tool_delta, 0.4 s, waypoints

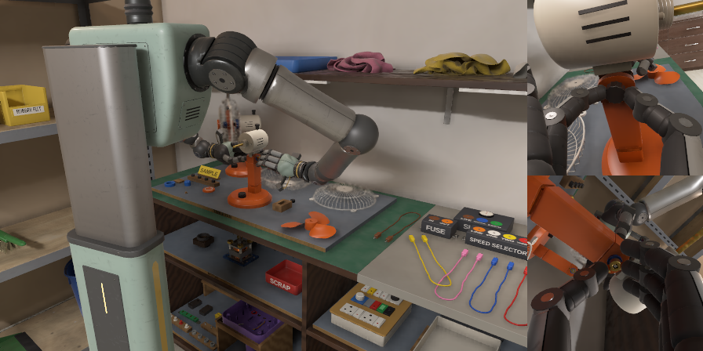R -6 418 1419, -78 0 63, -44 -71 -55, 13, tips 0 -16 145, 23 14 147, 0 14 147, -23 14 146. L -73 411 1484, 81 -2 -59, -56 26 -79, 14, tips 0 17 144, 23 -87 142, 0 -15 146, -23 -87 142. Base. Camera 1369, -1 31 95, 100 2 0

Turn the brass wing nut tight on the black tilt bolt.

R497491500500500402501t500500500i500500500m500501500r500500500 L500500500500500500486t500473486i500498498m500542473r500498498 B500500500
